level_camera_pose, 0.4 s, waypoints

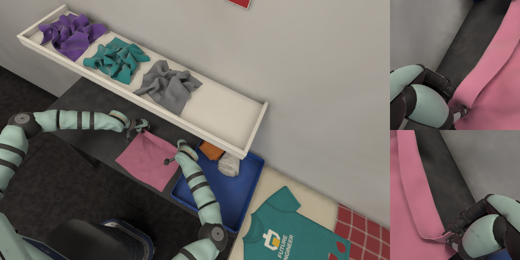R 38 939 361, -1 100 -1, -4 1 100, 0, tips 10 41 101, 18 43 104, 2 48 105. L -143 938 455, 0 100 -1, -80 -1 -60, 0, tips 14 -38 102, 20 -48 105, 3 -45 103. Base. Camera 1776, 10 89 45, 99 -12 0
R510735340499600499496501600000t500500500i500500500m500500500 L464734364500600499420499440000t500500500i500500500m500500500 B500500500

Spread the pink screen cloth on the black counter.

R511736343500600500496500600000t506519490i499483491m502490495 L465736366500600500420500440000t502478488i496519491m501505497
